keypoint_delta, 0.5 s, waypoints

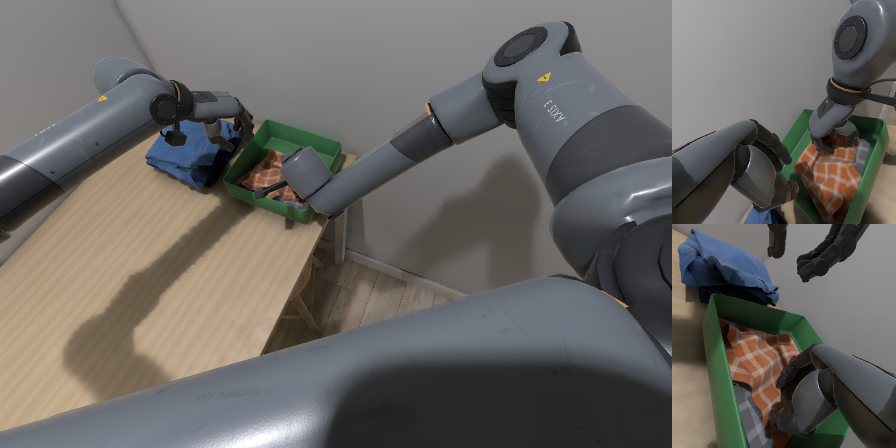R -99 634 433, 0 100 2, -27 -2 96, 30, tips 17 24 124, 26 70 125, 6 70 125, -15 70 121. L -212 498 458, 3 100 6, -74 6 -67, 22, tips 17 -28 123, 25 -67 125, 6 -66 124, -14 -67 121. Base. Camera 664, 0 89 46, 100 0 0

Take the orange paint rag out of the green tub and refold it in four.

R500504499498499504500499496t500500500i500500500m500500500r500500500 L500500500497500497503500503t500500500i500500500m500499500r500500500 B500500500
